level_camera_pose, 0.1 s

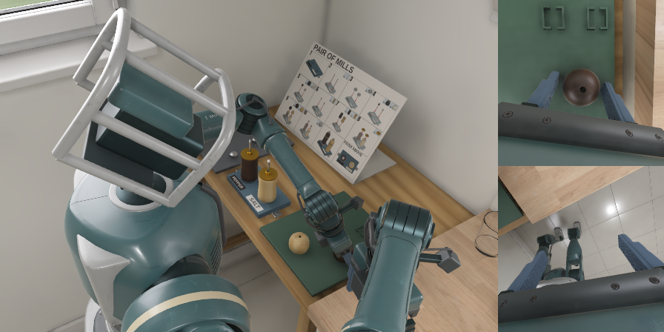R 204 653 394, 0 100 0, 32 0 -95, 110. L 260 946 756, 41 91 12, 28 1 -96, 67. Base. Camera 977, 1 66 75, 100 -2 0
R551663348500600500532500405110 L565736439541591512528501404067 B500500500

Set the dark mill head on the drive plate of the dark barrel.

L565736439541591512528501404027
